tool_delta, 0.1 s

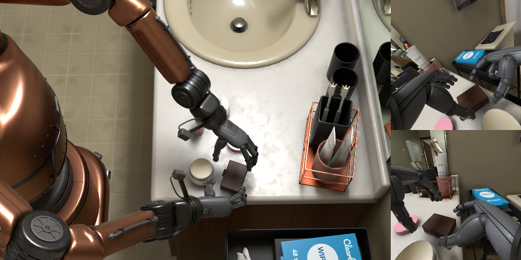R 53 1266 490, 28 60 74, 94 -2 -34, 61, tips 13 2 105, 20 76 105, 5 76 105, -8 34 55. L 67 1235 542, 0 93 -36, -94 12 31, 72, tips 12 3 105, 18 -81 105, 4 -82 105, -11 -82 102. Camera 1312, -2 89 45, 100 2 0

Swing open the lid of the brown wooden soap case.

R497503520500500500495t500505500i500496500m500495500r500500500 L501496514t500500500i500500500m500500500r500500500
